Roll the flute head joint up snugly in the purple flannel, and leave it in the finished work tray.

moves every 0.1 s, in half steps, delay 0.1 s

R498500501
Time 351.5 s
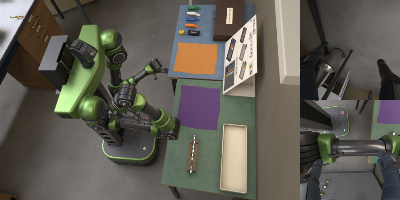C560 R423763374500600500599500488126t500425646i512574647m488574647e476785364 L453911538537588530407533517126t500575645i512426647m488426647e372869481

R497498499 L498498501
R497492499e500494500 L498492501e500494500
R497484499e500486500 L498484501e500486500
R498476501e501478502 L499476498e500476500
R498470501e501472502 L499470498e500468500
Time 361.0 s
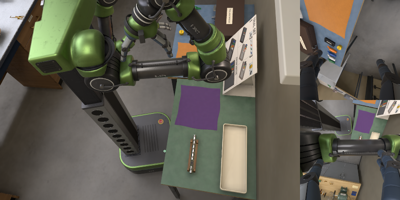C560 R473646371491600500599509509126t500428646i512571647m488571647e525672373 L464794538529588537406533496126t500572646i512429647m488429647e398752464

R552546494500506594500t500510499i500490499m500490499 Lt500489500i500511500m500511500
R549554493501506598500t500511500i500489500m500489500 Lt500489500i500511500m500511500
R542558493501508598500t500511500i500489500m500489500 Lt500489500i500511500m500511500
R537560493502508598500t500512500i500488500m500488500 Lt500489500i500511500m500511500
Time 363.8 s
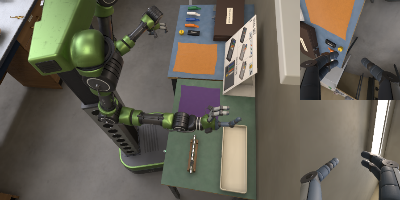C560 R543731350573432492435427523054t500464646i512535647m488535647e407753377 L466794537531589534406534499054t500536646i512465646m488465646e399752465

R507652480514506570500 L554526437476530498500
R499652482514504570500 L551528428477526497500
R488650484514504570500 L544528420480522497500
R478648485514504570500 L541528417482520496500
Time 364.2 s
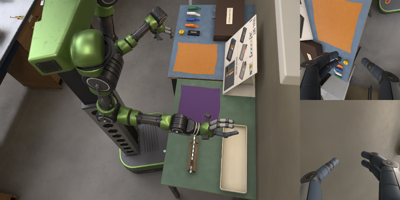C560 R546758347594468485471406518054t500464646i512535647m488535647e405752378 L475798527536592516407535510054t500536646i512465646m488465646e400753469

R468646488514506570500 L535528416485518497500
R458646491514506570500 L532528415486516496500
R449642495517506571500 L531528413487514498500
R439638498518506573500 L531528413487514498500
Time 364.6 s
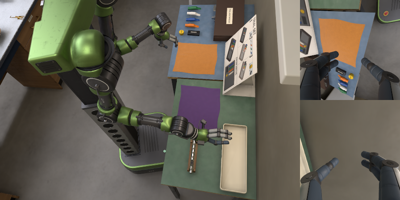C560 R542785344598509481511401509054t500464646i512535647m488535647e406752378 L482803512538592504409537516054t500536646i512465646m488465646e398753472

R428632499519506574500 L531528413487514498500
R420626501519506579500 L529528417487512498500
R407618506521506582500 L524524429490510499500
R399608509522506584500 L519518444493508499500
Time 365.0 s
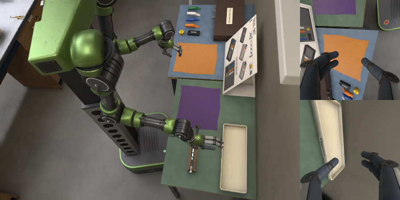C560 R530809344584551482552414498054t500464646i512535647m488535647e410753378 L487808497539592494411539521054t500536646i512465646m488465646e398753476

R394590512523506586500 L510510465495506498500
R395570513521506582500
R409546514520506572500 L500500496
R429528513515504556500
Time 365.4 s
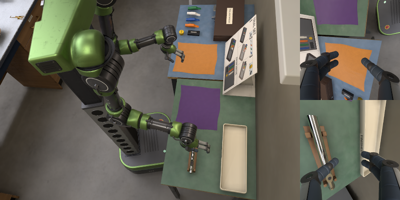C560 R512826346549586489585450486054t500464646i512535647m488535647e419755376 L490811490539591490411540523054t500536646i512465646m488465646e398753478

R458512507511502535500
R480504505
hold
hold
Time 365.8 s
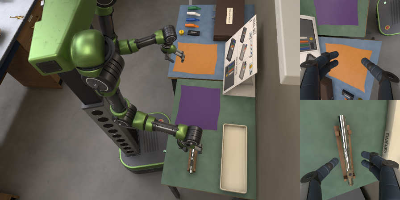C560 R503830348526597495595474481054t500464646i512535647m488535647e424756374 L490811489539591489412541523054t500536646i512465646m488465646e398753478

hold
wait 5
R498504497t500505500i500495500m500495500
R496510493
R495520487t500505500i500495500m500495500
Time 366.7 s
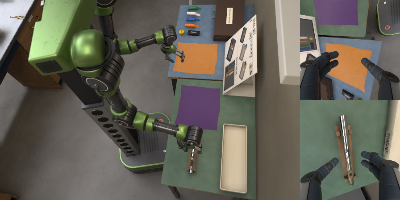C560 R502831348525597495595474481052t500464646i512534647m488534647e424756374 L490811489539591489412541523054t500536646i512465646m488465646e398753478

R494526485t500505500i500495500m500495500
R495530487499498498500t500505500i500495500m500495500
R497530490t500506500i500494500m500494500
R499526494t500506500i500494500m500494500
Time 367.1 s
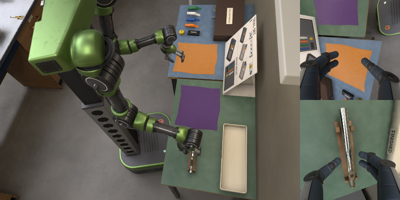C560 R502835346525597495595474481040t500471646i512528647m488528647e425756374 L490811489539591489412541523054t500536646i512465646m488465646e398753478

R501522497500500500500t500506500i500494500m500494500
Rt500506500i500494500m500494500
R500506500t500506500i500494500m500494500
Rt500506500i500494500m500494500
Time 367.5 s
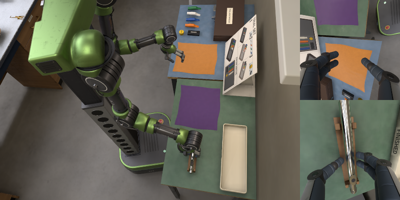C560 R502839345526597495595474482026t500478646i512521647m488521647e427756373 L490811489539591489412541523054t500536646i512465646m488465646e398753478

Rt500506500i500494500m500494500
Rt500501500i500494500m500497500
Rt500504498i500497498m500497498
Rt500509496i500494497m500494497
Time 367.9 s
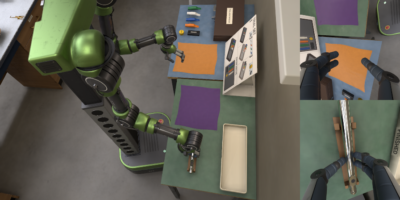C560 R502839345526597495595474482018t500481646i512516648m488517647e427756373 L490811489539591489412541523054t500536646i512465646m488465646e398753478

Rt500513495i500492497m500492497
Ri500492497
Rt500511496m500492497
Rt500510496m500491497
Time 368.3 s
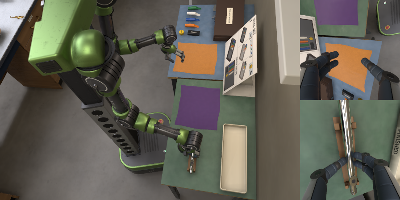C560 R502839345526597495595474482016t500483645i512517647m488517647e427756373 L490811489539591490412541523054t500536646i512465646m488465646e398753478

hold
R497496499
hold
hold
hold
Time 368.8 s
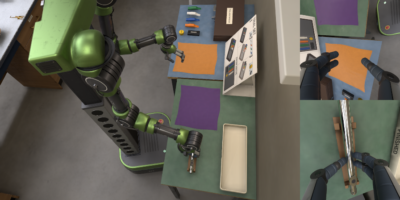C560 R502839345526597495595474482016t500484645i512516647m488517647e427756373 L490811489539591489412541523054t500536646i512465646m488465646e398753478

R498486501 L510512490502500503500
R498472504 L525530479501500506500
R499460519 L547552462504500511500
R499456539 L561570449503500514500
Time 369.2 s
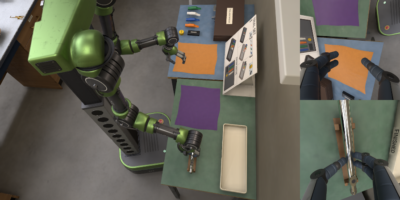C560 R502836345526597495595474482016t500484645i512516647m488517647e426756373 L492814487537592490411538523054t500536646i512465646m488465646e401754479

R500466573500502500500 L572578441505500518500
R501480603 L572580441504500519500
R501492624500504500500 L563568448504500516500
R501496632 L546552460502500512500
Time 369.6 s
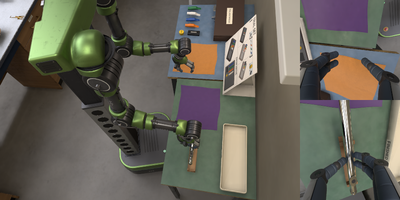C560 R503831358525597494595474481016t500484645i512516647m488517647e422755374 L504827478528596493407528524054t500536646i512465646m488465646e417756482

R501496635502504499500 L525530475
R499496636
R499496636502504499500
R501496635
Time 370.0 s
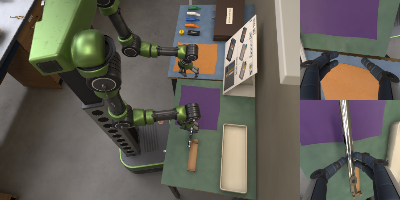C560 R503831381525596493594474479016t500484645i512516647m488517647e421755371 L509833473523597494406524524054t500536646i512465646m488465646e428755481

R502498637503504501500
R503498636
R504498638503504501500
R503496631
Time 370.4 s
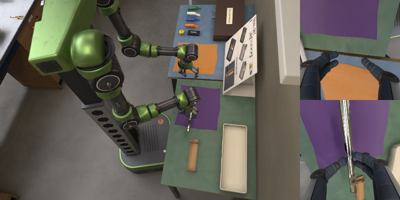C560 R504830404525597493594474477016t500484645i512516647m488517647e427756370 L509833473524597494406524524054t500536646i512465646m488465646e428755481

R500496615
R500496590502502499500
R498498554
R499498526
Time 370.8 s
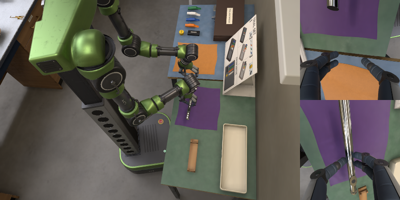C560 R505830423525596493593474476016t500484645i512516647m488517647e436756375 L509833474524597494406524524054t500536646i512465646m488465646e428756481

hold
hold
hold
hold
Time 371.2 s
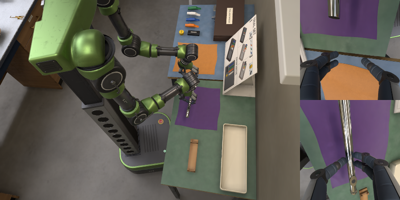C560 R505830424525596493593474475016t500484645i512516647m488517647e437756376 L509833474524597494406524524054t500536646i512465646m488465646e428756481

R502508499503498505500
R504520500504498511500
R507536501506496522500
R510546501506496527500 L500500500
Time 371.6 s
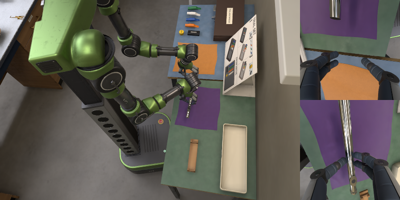C560 R505832425522597495594478476016t500484645i512516647m488517647e438755377 L509833474524597494406524524054t500536646i512465646m488465646e428756481

R509546500505496525500
R507540501506498519500
R502530499
R499520498503500505500
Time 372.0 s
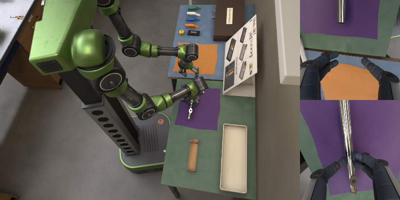C560 R507840425508600499597492477016t500484645i512516647m488517647e448754381 L509833474524597494406524524054t500536646i512465646m488465646e428755481

Rt500509497i500491497
R497502499
hold
hold
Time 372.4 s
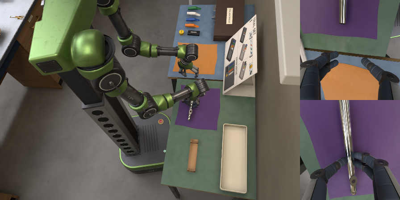C560 R507842425507600499597493477016t500484645i512516647m488517647e450753382 L509833474524597494406524524054t500536646i512465646m488465646e428755481

Rt500508497i500493498m500493498 Lt500491499i500508500m500508500
R498494501t500502499i500499499m500499499 Lt500496499i500502500m500502500
R497490499t500494500i500506500m500505500 Lt500488497i500509499m500509499
R497486499499500498500t500491501i500508500m500508500 L495498498t500496500i500505500m500505500
R494482494497500495500t500491501i500508500m500508500 L487500493501498502500t500497501
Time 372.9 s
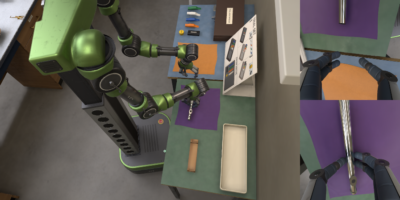C560 R507841425506600499597493477021t500481645i512519647m488519647e450753382 L509833474524597494406524524040t500528644i512471646m488471646e428755481

R489476488497500490500t500495500i500504500m500505500 L478504485500496504500t500499502i500504501m500504501
R472472467497500486500m500502500 L471510466500496509500t500491498i500507499m500507499
R454474448498500488500 L468514443502496512500t500499500i500502500m500502500
R438484431499500494500 L470514418503498514500
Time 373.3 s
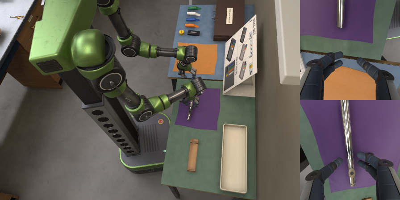C560 R504837422512599497597488478033t500474645i512525647m488525647e444755379 L506834470521598495405521523029t500523645i512477646m488477646e427756481

R433498423501500502500 L472514406503498517500
R439512429503500510500 L479518406504500519500
R449522439504500516500 L483526418502500520500
R467528459502500515500 L489530444503500517500
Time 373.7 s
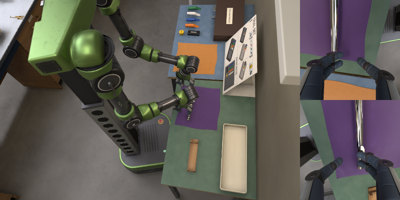C560 R494837410511599498597489477033t500474645i512525647m488525647e430756371 L501837455511599498403511522032t500525645i512476646m488476646e432755478

R482530476501500513500 L494530469502500512500
R490528490 L496526489
R496520498500500504500 L495520496500500504500
hold
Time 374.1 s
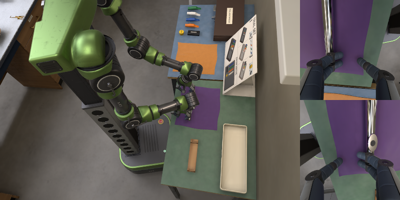C560 R490842405504600499597496478033t500474645i512525647m488525647e430756371 L500842450504600500403504522032t500525645i512476646m488476646e439754474

R498508501t500500501m500499500 L497508499
hold
Rt500499501
Rt500498501 Lt500503501
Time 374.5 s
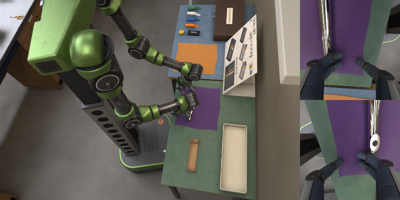C560 R490842405503600500597497478031t500476645i512525647m488525647e431756372 L499842450503600500403503522031t500524644i512476646m488476646e441753474

Lt500503502
Rt500503501i500495500m500495500 Lt500498501i500504500m500504500
hold
Ri500495500m500495500 Lt500497500i500504500m500504500
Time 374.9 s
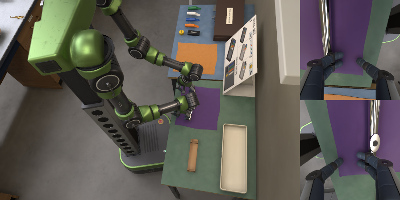C560 R490842405503600500597497478031t500476645i512524647m488524647e431756372 L500842450502600500403502522030t500524645i512476646m488476646e441753474

Rt500504500i500495500m500495500 Lt500497500i500504500m500504500
Rt500504500i500495500m500495500 Lt500497500i500504500m500504500
Rt500504500i500495500m500495500 Lt500497501i500504500m500504500
Rt500504500i500495500m500495500 Li500504500m500504500
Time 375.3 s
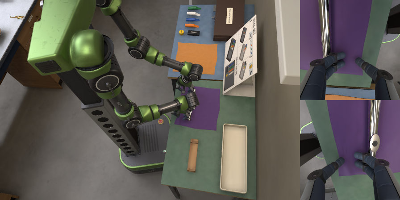C560 R490842406502600500597498478021t500479645i512517647m488517647e431756372 L499842450502600500403502522022t500521644i512482646m488482646e441753474

Rt500504501i500495500m500495500 Lt500498501i500504500m500504500
Ri500495500m500495500 Lt500503501i500504500m500504500
Rt500504501i500495500m500495500 Li500504500m500504500
Rt500504500i500495500m500495500 Li500504500m500504500
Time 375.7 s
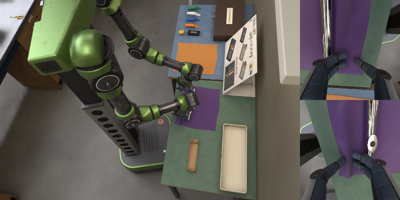C560 R490842406503600500597497478012t500483645i512512647m488512647e431756372 L499842449502600500403502522016t500519645i512486646m488486646e441753474

Rt500505500i500495500m500495500 Li500505500m500504500
Rt500505500i500494500m500495500 Li500505500m500505500
Rt500504500i500495500m500495500 Li500505500m500505500
Rt500504501i500495500m500495500 Li500505500m500505500
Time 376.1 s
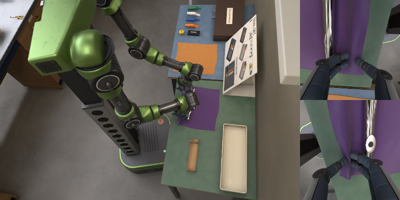C560 R490842406503600500597497478001t500488645i512507647m488507647e431756372 L500842449502600500403502522013t500521645i512491647m488491647e441753474

Rt500504501i500495500m500495500 Li500505500m500505500
Rt500502500i500495500m500495500 Li500505500m500505500
Rt500508497i500492497m500493497 Li500505500m500505500
Rt500516492i500486493m500487493 Lt500498500i500502499m500502499
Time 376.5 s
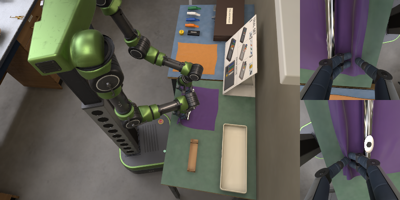C560 R490842406503600500597497477000t500490646i512504647m488503647e431756372 L500842449503600500403503522007t500521645i512496647m488496647e441753474

Rt500522488i500482490m500483490 Lt500490497i500508496m500508496
Ri500483491m500483491 Lt500482493i500513493m500513493
Lt500481492i500514492m500514492
Li500511494m500511494
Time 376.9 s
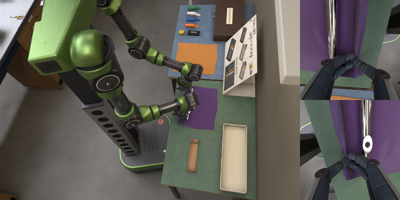C560 R490842406503600500597497478000t500491645i512502646m488502646e431756372 L499843449502600500403503522000t500514642i512502644m488502644e441753474

Lt500486494
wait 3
R499500498499500498500 L503496501498500497500
R499492498500500496500 L507488501499500494500
R502482496497500490500 L513476499497500490500
R505470497497500486500 L517468497497500486500
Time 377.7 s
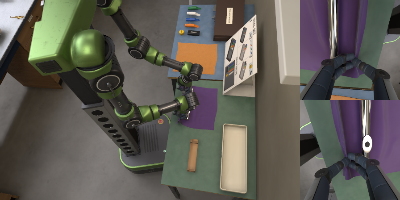C560 R491842405504600500597496477000t500491645i512502646m488502646e430756371 L500842449504600499403504522000t500513642i512502644m488503644e440753474

R516464496494500478500 L523464496495500480500
R526466492494500473500 L531464494494500473500
R539474492494500469500 L541472491494500469500
R547484490493500467500 L549482489493500467500
